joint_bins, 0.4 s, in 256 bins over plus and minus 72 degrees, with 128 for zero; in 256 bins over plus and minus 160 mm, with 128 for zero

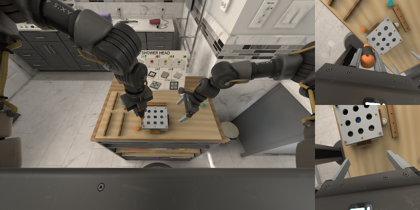R joints 98 36 -116 120 -43 -1 81, 448 -129 131, 1 42 -91, 100 -1 0, 110. L joints 121 9 -110 128 -60 15 -119, 377 77 244, 0 1 -100, 55 -83 -1, 33. Torso joints 822. Base. Head 0 54. Camera 122 0 648, 58 0 -81, 0 -100 0

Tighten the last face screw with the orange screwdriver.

128 128 128 128 128 128 128 254 130 128 130 128 127 131 136 0 128 128 128 128 128 128
